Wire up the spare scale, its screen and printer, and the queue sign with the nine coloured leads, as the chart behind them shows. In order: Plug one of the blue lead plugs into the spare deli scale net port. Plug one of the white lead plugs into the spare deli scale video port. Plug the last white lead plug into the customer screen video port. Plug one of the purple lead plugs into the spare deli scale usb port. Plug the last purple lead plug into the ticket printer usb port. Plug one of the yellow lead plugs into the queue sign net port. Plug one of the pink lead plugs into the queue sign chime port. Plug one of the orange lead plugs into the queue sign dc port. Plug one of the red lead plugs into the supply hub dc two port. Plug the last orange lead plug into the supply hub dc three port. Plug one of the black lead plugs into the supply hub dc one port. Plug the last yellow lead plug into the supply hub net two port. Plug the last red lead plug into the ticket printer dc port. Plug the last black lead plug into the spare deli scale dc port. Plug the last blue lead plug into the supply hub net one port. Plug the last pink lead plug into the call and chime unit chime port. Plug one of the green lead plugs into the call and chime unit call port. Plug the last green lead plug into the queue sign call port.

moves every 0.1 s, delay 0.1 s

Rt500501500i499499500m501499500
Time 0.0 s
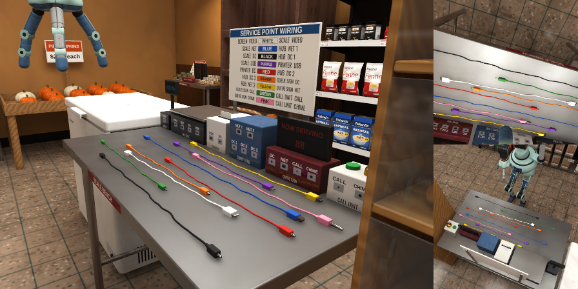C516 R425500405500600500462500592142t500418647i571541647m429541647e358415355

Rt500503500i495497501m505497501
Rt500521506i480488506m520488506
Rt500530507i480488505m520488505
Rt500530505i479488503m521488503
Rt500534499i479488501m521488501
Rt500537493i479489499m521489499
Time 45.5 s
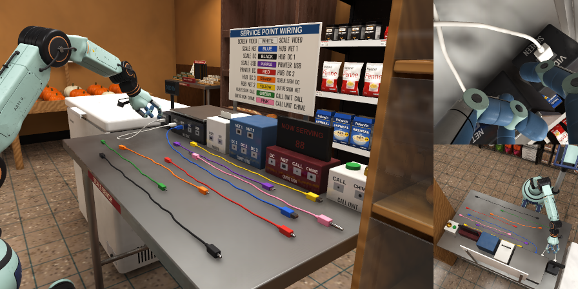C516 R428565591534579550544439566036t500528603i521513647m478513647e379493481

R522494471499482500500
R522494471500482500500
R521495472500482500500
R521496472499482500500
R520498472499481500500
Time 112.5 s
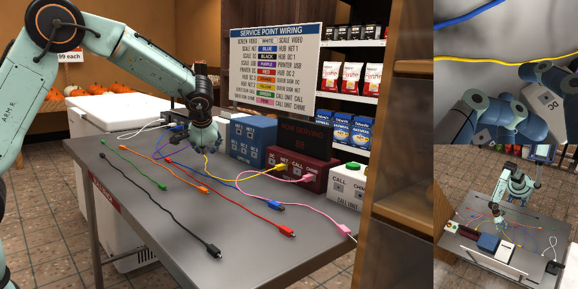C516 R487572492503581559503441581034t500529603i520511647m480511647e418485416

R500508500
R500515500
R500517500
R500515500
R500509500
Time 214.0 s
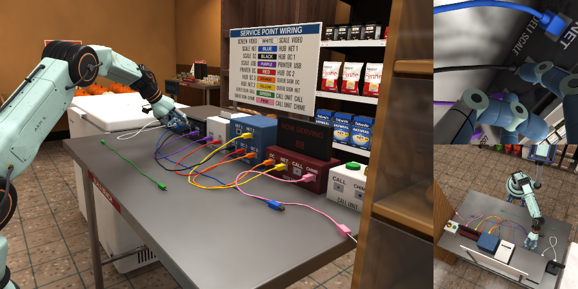C516 R457565555552579534566438542035t500529602i520512647m481515647e405498449

R479486455498509502500
R485487454498510502500m500499500
R493489453498511502500
R504492453499513501500
R513493452499515501500
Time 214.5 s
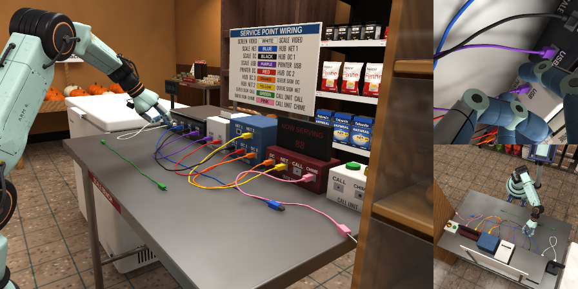C516 R450559533554580524574440532034t500528602i520512647m480512647e402487435

R518495453499516501500
R520495455499516500500
R521495454499516500500
R521495454499515501500
R521495454499515500500
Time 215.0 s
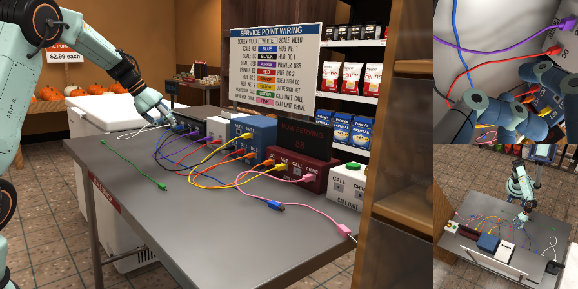C516 R460556504559581507580441508034t500528603i520512647m480512647e401480419

R521496454499516500500
R520496455499516500500
R521495455499515500500
R524496455500515500500
R527498459500515500500
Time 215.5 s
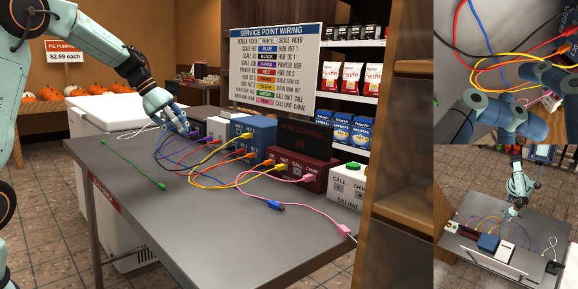C516 R472553478558581490580442485034t500529602i520512647m480512647e400477410

R531500460499515500500
R534501462499515500500
R536502464499515499500
R537503465499515499500
R537503465500514499500
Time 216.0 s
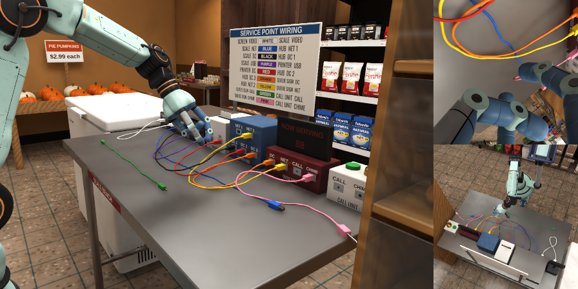C516 R488554458553581475574442465034t500529602i520512647m480512647e402478410

R536503465500514499500
R537505465499514500500
R538507466499514500500
R538512469500511499500
R538517471500509499500
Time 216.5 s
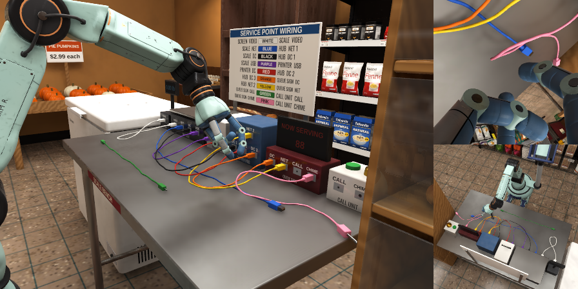C516 R508556439544581462562442447034t500528603i520512647m480512647e412482414

R537521474499508499500
R535524476499507499500
R525525483500505499500
R514524491500504499500
R505515497
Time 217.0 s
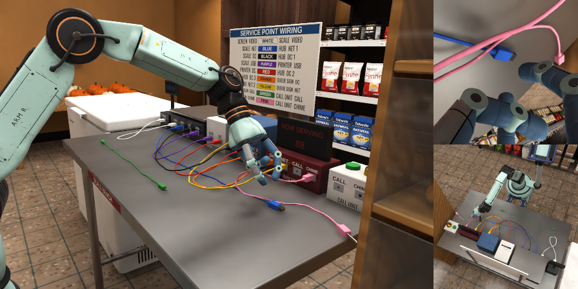C516 R526568425538581456553442438034t500528602i520512647m480512647e428491418

hold
R500501500500500500500
R500500501
hold
R499500502
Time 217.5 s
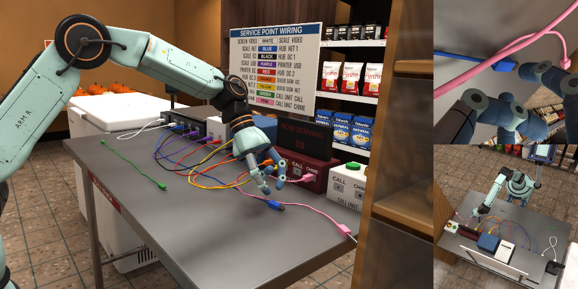C516 R528572424537581455552441438034t500529602i520512647m480512647e430493418

R493504508500501500500
R489509514
R491513512500501500500
R496515505
R499513501
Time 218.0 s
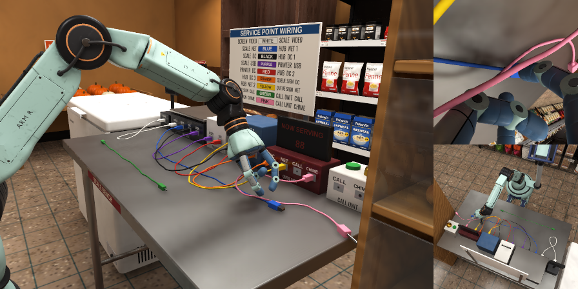C516 R524575429537581454551441437034t500528602i520512647m480512647e429493420

R500508500
R502505498
R504504495
R506502492
R507501491
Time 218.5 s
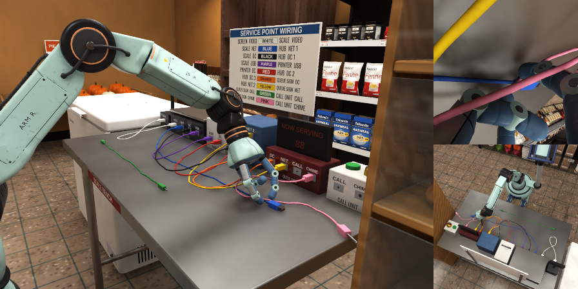C516 R525580428537581454551441437034t500528603i520512647m480512647e431495421

R508500491
R508500491
R504500494
hold
hold
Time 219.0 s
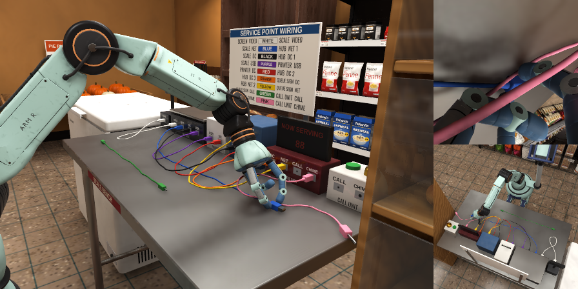C516 R528580423537581454551441437034t500529602i520511647m480512647e433495419

hold
Ri492495500m508495500
Ri483490492m516490492
Ri483490491m517490491
Ri483491490m517490490
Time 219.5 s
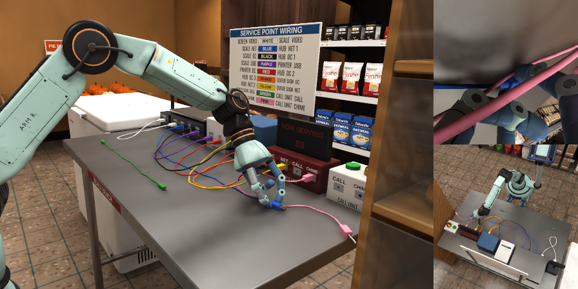C516 R528580423537581454551441437025t500529602i514507646m486508646e433495419

Ri481494489m518494489
Ri480497489m519497489
hold
Rt500500499
Rt500500498
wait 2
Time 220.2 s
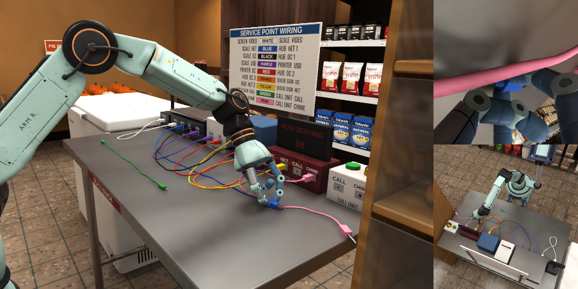C516 R528580423537581454551441437021t500528601i513503644m487502643e433495419

hold
Rt500500501i500502498m500503498
Rt500500502i508505499m492505499
Ri508505499m492505499
Ri508504498m491504498
Ri507505501m492505501
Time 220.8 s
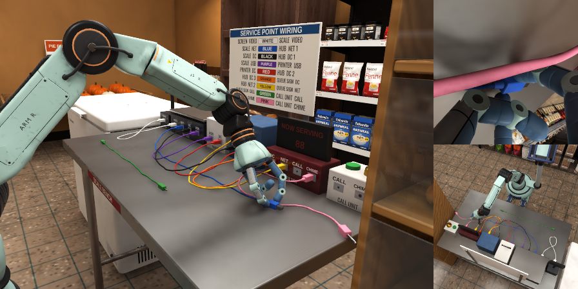C516 R528580423537581454551441437031t500528602i520507642m480507642e433495419

Rt500500498i503504503m497504503
Ri499503504m502503504
Rm503501503
Ri498501502m503501502
Rt500500501
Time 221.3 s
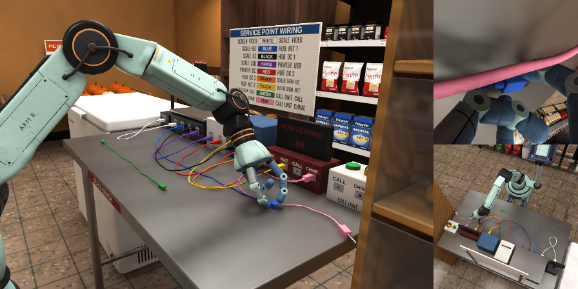C516 R528580423537581454551441437037t500528601i522512646m477512645e433495419

hold
Rt500500502
R500498500t500500501
R500488501
R499477503
R496475506
R494480507
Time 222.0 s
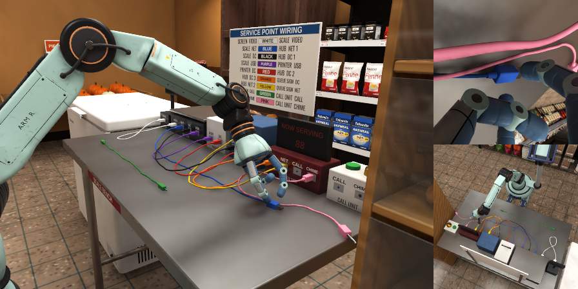C516 R528575424537581454551441437037t500529602i522513647m479513646e431494419

R496488505
hold
hold
hold
R495509502500493500500
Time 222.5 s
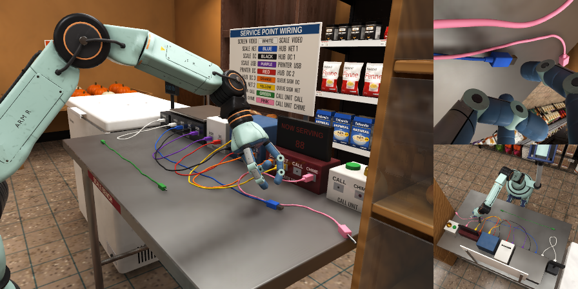C516 R526569426537581454551441437036t500529602i522513647m479513646e429492419

R490518504500488500500
R492519503500491500500
R496518502
R499514501
R500509499
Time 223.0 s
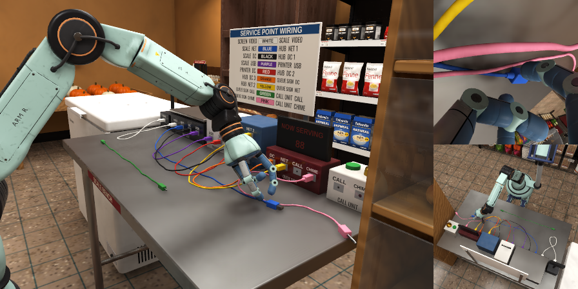C516 R524578427542581459558441444036t500529602i522513647m479513646e427491418

R503506497
R506503494
R508501492
R508500492
R505500495
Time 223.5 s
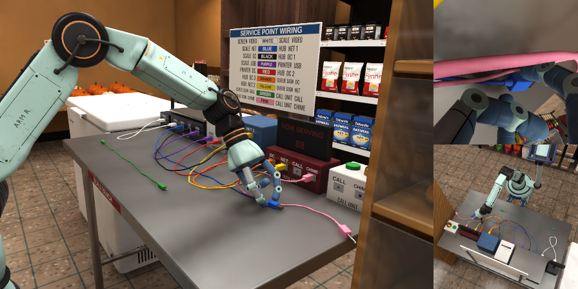C516 R526580425542581459558441444037t500529602i522513647m479513646e429492418

hold
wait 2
Ri492495500m509495501
Ri485491494m515491494
Ri483490491m517490491
Ri483490490m517490490
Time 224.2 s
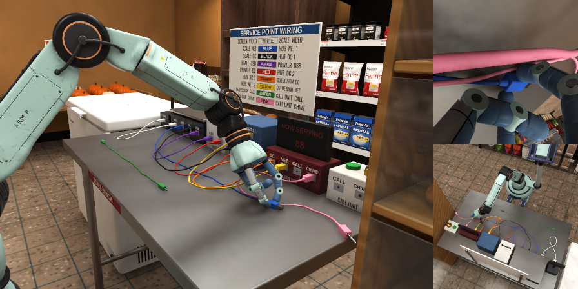C516 R527580424542581459558441444026t500529602i515509646m486508646e429492418

Ri482493489m518493489
Ri481495489m519496489
Ri481496489m519498489
Rm519499490
hold
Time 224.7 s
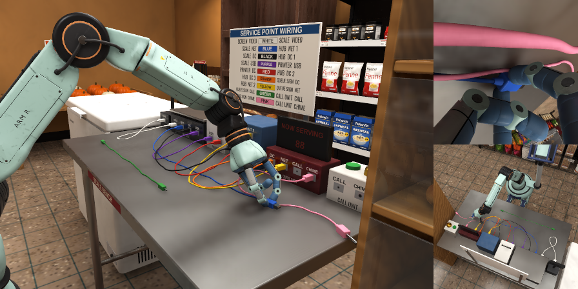C516 R527580424542581459558441444021t500528602i514504643m488502643e429492418

Rt500500499
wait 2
R500488498500502500500
R499476494500505500500
R494476484500508500500
R486484474500511500500
